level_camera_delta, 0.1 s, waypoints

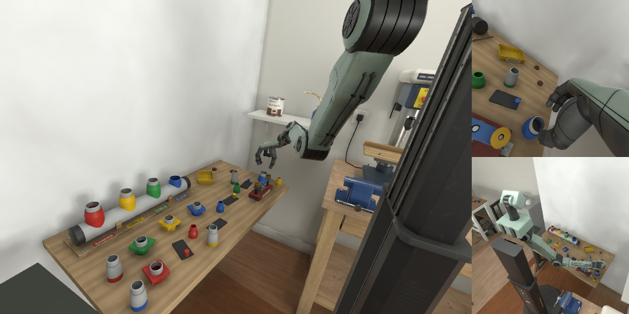R 217 502 1146, 0 100 0, -76 0 65, 53, tips 19 20 148, 31 92 150, 8 92 150, -14 49 79. Base. Camera 610, 4 38 92, 99 -10 0

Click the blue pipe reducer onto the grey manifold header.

R499535499500499501501t500499501i500500500m500500501r500500499 B500500500
